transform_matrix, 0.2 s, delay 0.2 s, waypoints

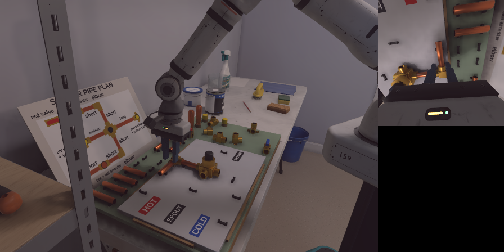R 503 -377 93, -1 -1 -100, 48 -88 0, 23. Base. Camera 832 246 509, -49 -77 -40, -85 52 3
matrix: 0.876 0.481 -0.013 0.503 0.481 -0.876 -0.010 -0.377 -0.016 0.003 -1.000 0.093; gripper: 0.023
base: 0.000 0.000 0.000

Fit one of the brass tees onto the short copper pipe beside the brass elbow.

matrix: 1.000 0.016 -0.009 0.423 0.016 -1.000 -0.003 -0.405 -0.009 0.003 -1.000 0.105; gripper: 0.036
base: 0.001 0.000 0.000
